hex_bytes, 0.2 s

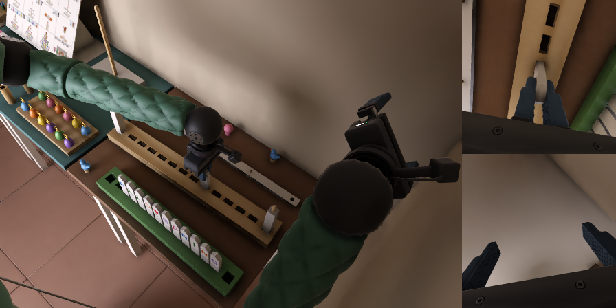R 286 420 345, 60 32 73, 46 61 -65, 110. L -31 823 510, 0 100 0, -58 0 -81, 11. Camera 919, 4 82 58, 100 -5 0

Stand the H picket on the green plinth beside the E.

8008008008008008000008007FE7A3800800800FFC
